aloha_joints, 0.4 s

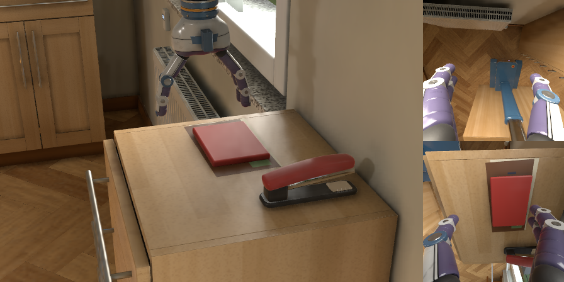R joints 135 15 89 -15 -44 -2, 588 -319 1028, 2 0 -100, 100 3 2, 125, tips 0 -72 145, 12 70 147, -12 71 147. L joints 155 0 96 0 -58 90, 546 225 1176, 0 0 -100, 0 -100 0, 126, tips 0 75 145, 12 -74 147, -12 -74 147. Torso joints 816. Camera 357 -1265 1434, 22 87 -44, 97 -26 -1
[2.711, -0.001, 1.680, 0.000, -1.015, 1.571, 1.00, 0.000, 0.075, 0.145, 0.012, -0.074, 0.147, -0.012, -0.074, 0.147, 2.349, 0.267, 1.551, -0.259, -0.761, -0.035, 0.99, 0.000, -0.072, 0.145, 0.012, 0.070, 0.147, -0.012, 0.071, 0.147, 0.816]

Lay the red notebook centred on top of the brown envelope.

[2.709, 0.000, 1.678, 0.000, -1.015, 1.571, 1.00, 0.000, 0.075, 0.145, 0.012, -0.074, 0.147, -0.012, -0.074, 0.147, 2.461, 0.309, 1.708, -0.351, -0.732, 0.038, 0.99, 0.000, -0.072, 0.145, 0.012, 0.070, 0.147, -0.012, 0.071, 0.147, 0.816]
